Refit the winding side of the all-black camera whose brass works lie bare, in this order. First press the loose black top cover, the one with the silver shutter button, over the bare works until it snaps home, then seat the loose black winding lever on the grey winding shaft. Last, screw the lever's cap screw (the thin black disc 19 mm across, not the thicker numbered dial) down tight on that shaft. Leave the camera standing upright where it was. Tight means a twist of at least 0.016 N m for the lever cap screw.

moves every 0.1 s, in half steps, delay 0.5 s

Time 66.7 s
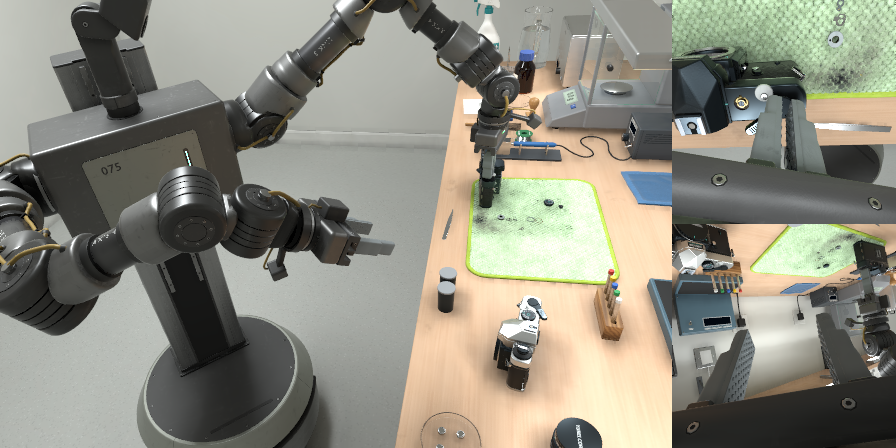C536 R507616397576551540453501588052e396600365 L577654499500600500434500425006e521547508

L500504502500620500500e502502502
L500504500500618500500e502502500
L500504500500612500500
L500498500500576500500
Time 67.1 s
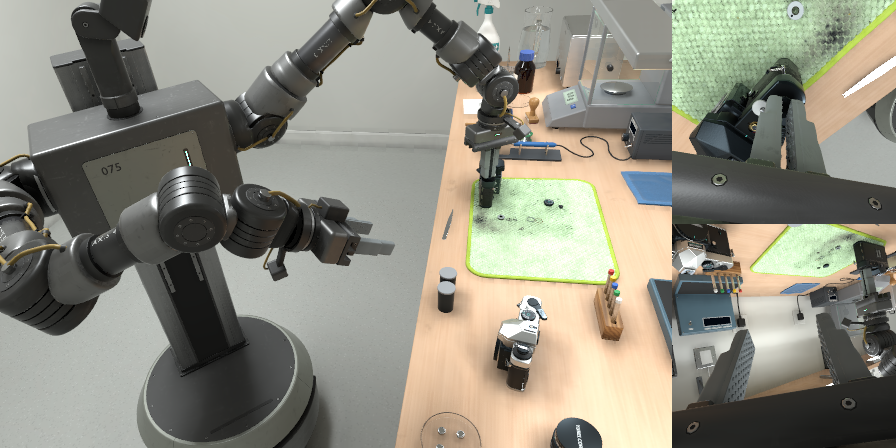C536 R507616397576551540453501588052e396600365 L577654499500600500400500491006e521546506

L500492500500536500500
hold
L500494500500494500500
L500498502500456500500
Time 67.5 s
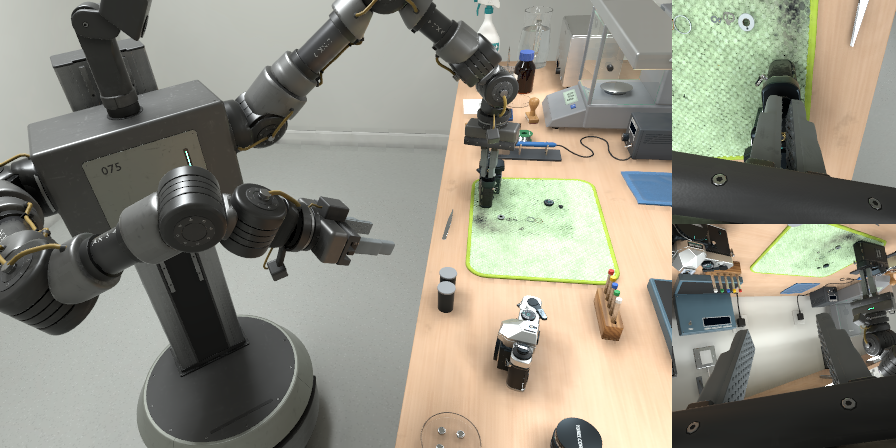C536 R507616397576551540453501588052e396600365 L577654499500600500422500562006e521546506

L500500500500416500500
L500500500500388500500
L500498500500380500500
L500498500500380500500
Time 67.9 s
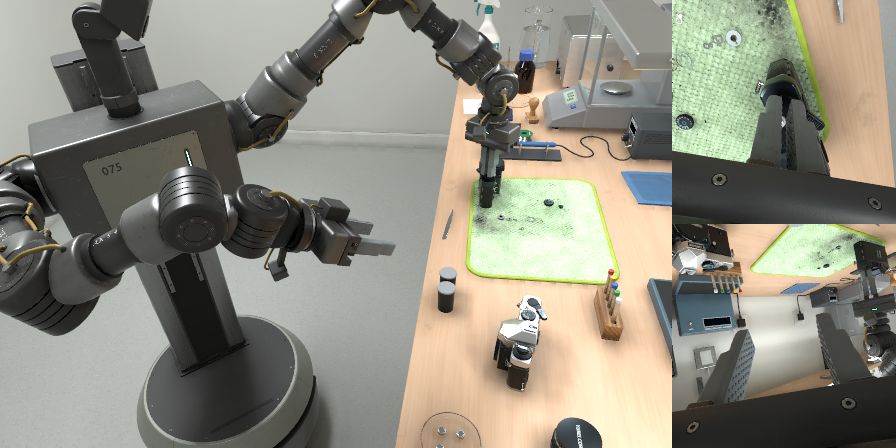C536 R507616397576551540453501588052e396600365 L577653499500600500432500573006e520545505

L500500500500380500500
L500500500500380500500
L500500500500378500500
L498500500502380500500
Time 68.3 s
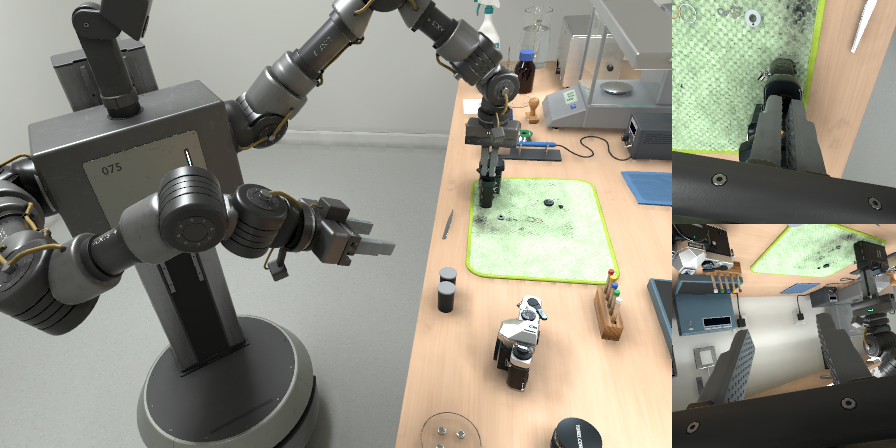C536 R507616397576551540453501588052e396600365 L577653499500600500402500519006e521547510

L498500500502382500500
L500500500500382500500
L500500500500380500500
L500500500500380500500
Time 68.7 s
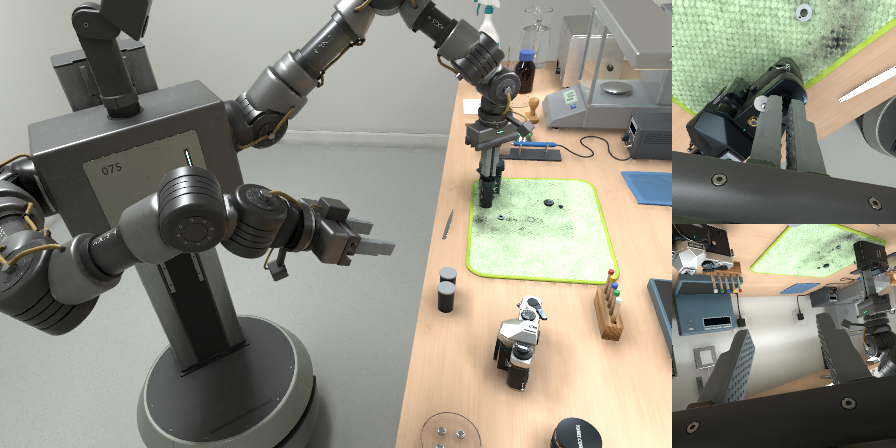C536 R507616397576551540453501588052e396600365 L577653499500600500417500444006e522550517

L500498500500380500500
L498500500500380500500
L498500500500380500500
L500500500500382500500
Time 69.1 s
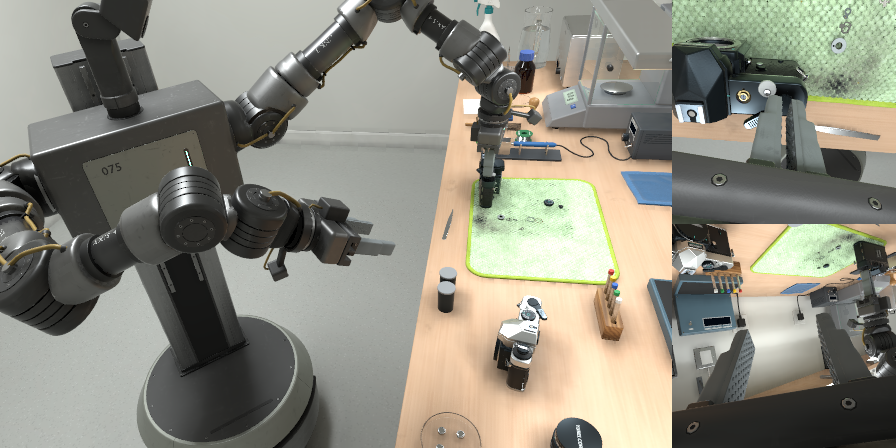C536 R507616397576551540453501588052e396600365 L577653499500600500480500402006e523554523

L500500500500380500500
L500498500500380500500
L498500500500378500500e506518512
L498500500500380500500
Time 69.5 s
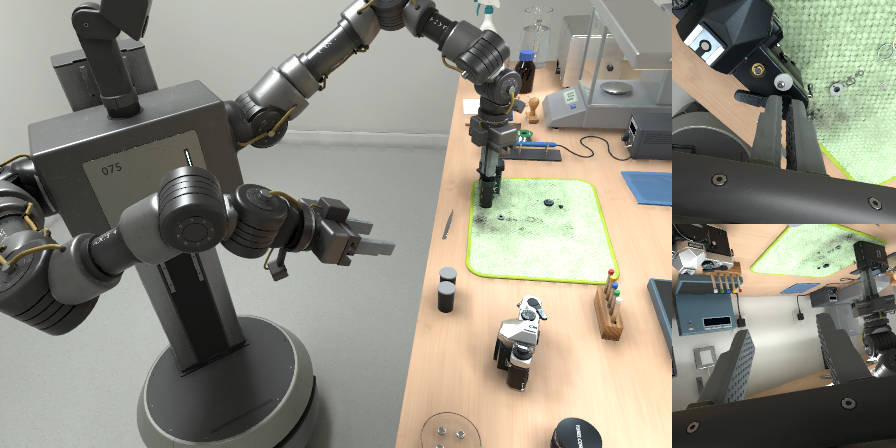C536 R507616397576551540453501588052e396600365 L577653499500600500555500416006e525559528

L500500500500380500500
L500500498500380500500
L500500500500380500500e504510502
L498500500500382500500e500496496
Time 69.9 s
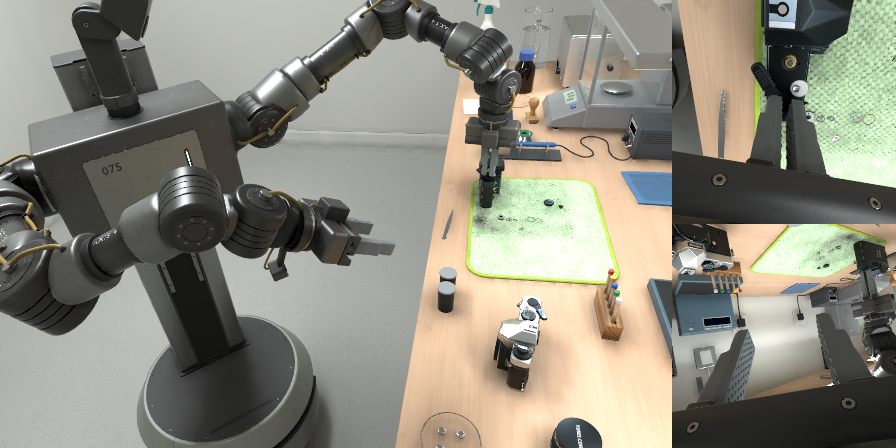C536 R507616397576551540453501588052e396600365 L577653499500600500598500480006e527564532

L498498500500382500500e498494496
L498498500500380500500e500500500
L500500500500380500500e502506502
L500500500498380500500
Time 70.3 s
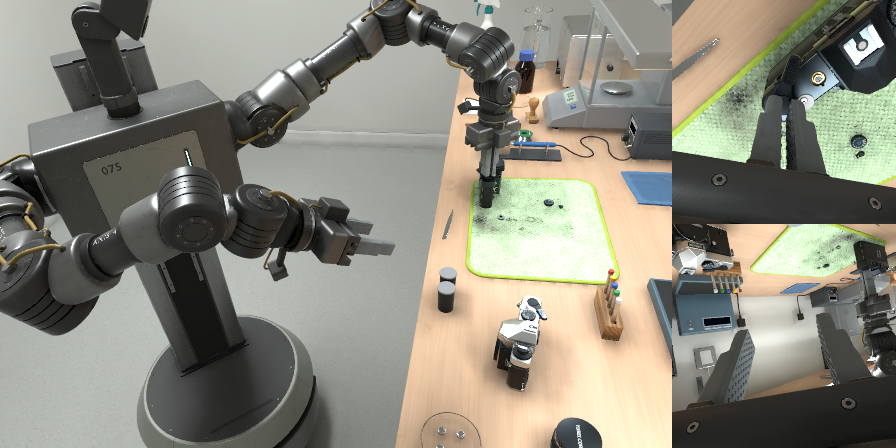C536 R507616397576552540453501588052e396600365 L577653499500600500584500555006e528568534

L500500500498386500500e504518510
L500498500500422500500
hold
L500500500500492500500
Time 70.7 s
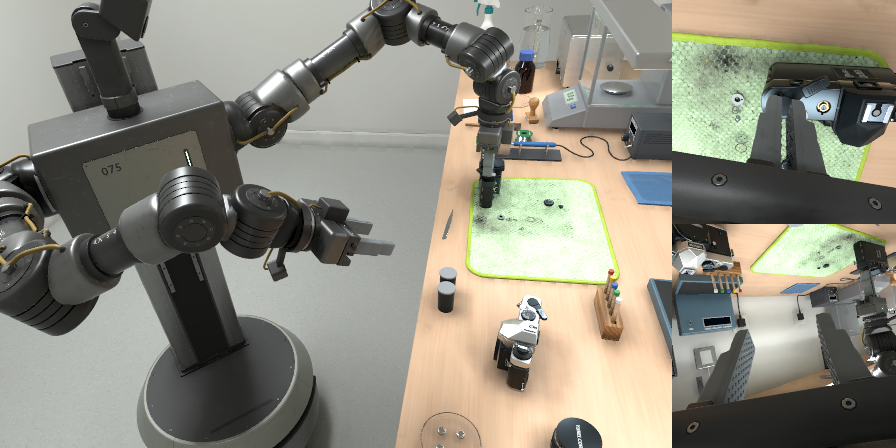C536 R507616397576551540453501588052e396600365 L577653499500600500522500598006e528567533

hold
hold
hold
L498502498
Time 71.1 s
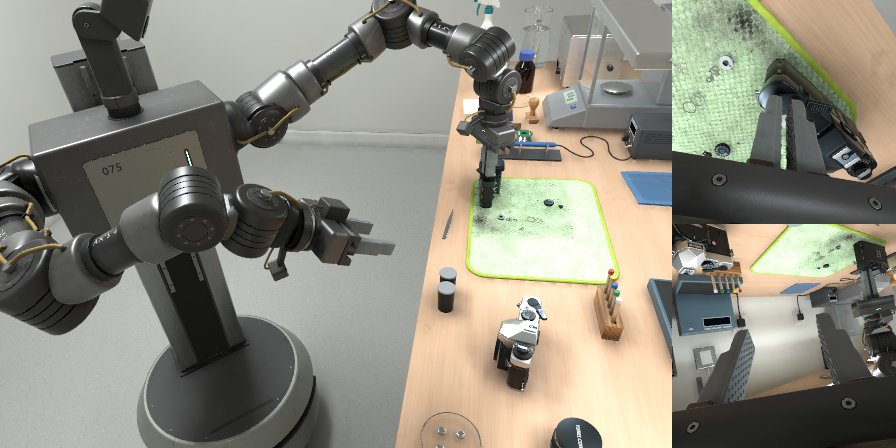C536 R507616397576552540453501588052e396600365 L577653499500600500469500595006e528569534

L498504498
L498508500
L498508502
hold
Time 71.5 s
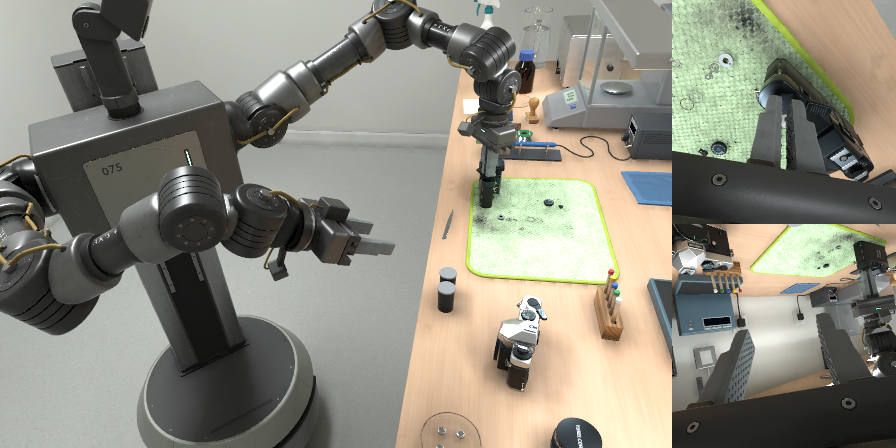C536 R507616397576552540453501588052e396600365 L577653499500600500468500595006e528569535

L498504500502508500500
L498504500502544500500
L498504500502584500500
L498504500500612502500
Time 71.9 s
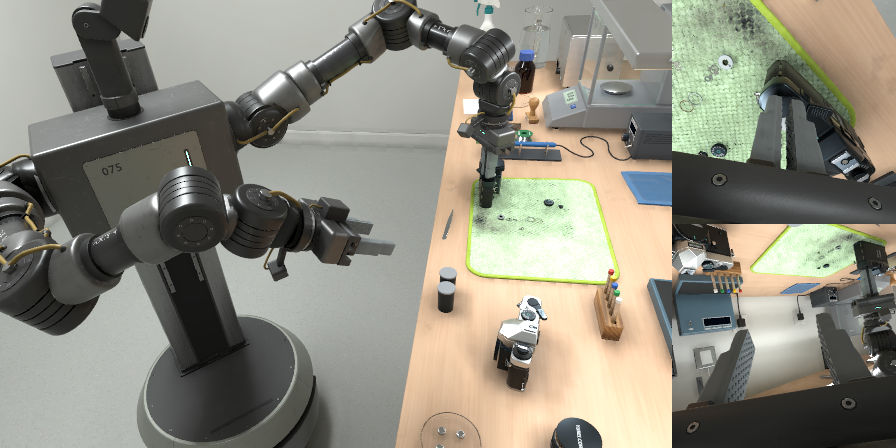C536 R507616397576551540453501588052e396600365 L577654499500600500468500595006e528570535

L498504500500620502500
L498504500500622502500
L498504500500622500500e492470482
L498504500500620500500
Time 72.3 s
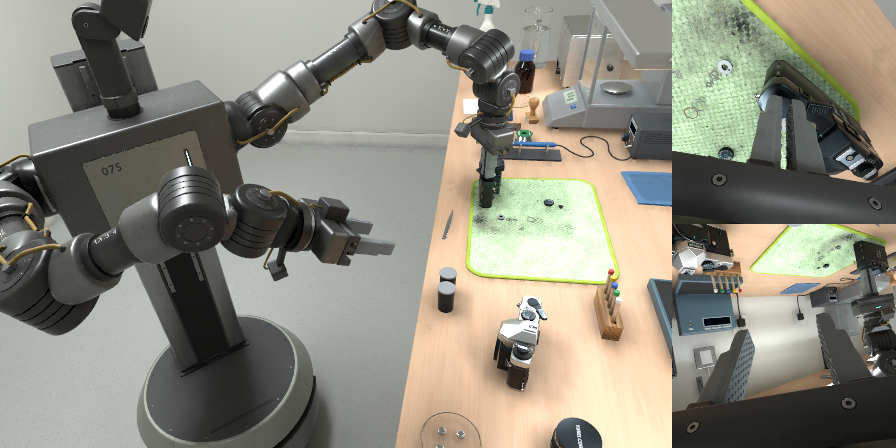C536 R507616397576551540453501588052e396600365 L577654499501600500493500600006e528569534

L498504500500622500500
L498504500502622500500
L498504502502622500500
L498504502502622500500
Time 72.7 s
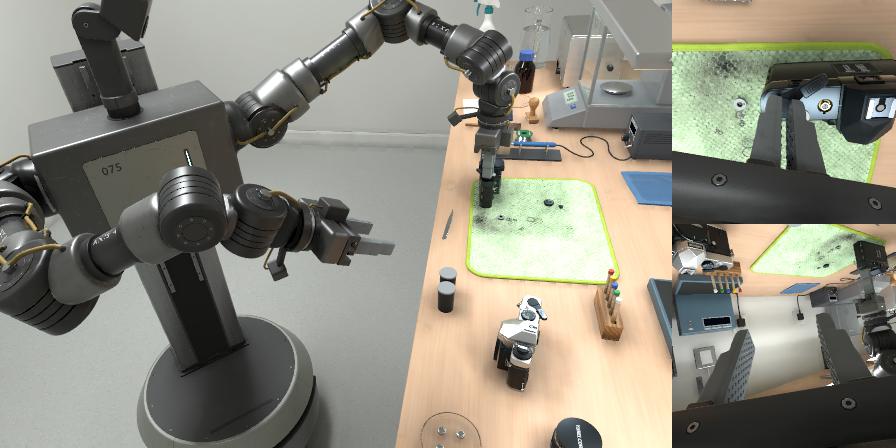C536 R507616397576551540453501588052e396600365 L577654499501600500564500577006e527564532

L498504500500620502500e491472470
L498504500500620502500
L498504500500622502500
L498504502500622500500
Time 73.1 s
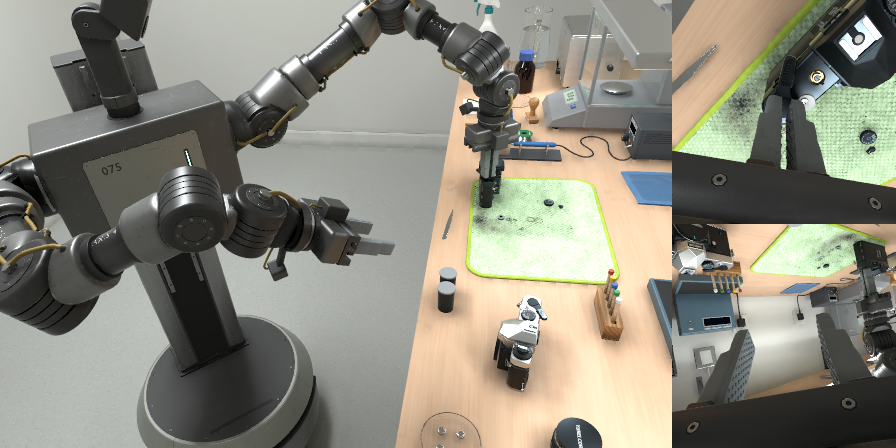C536 R507616397576551540453501588052e396600365 L577654499501600500600499509006e525559528

L498504502500622500500
L498504502502620500500
L498504502502620500500
L498504502500622500500
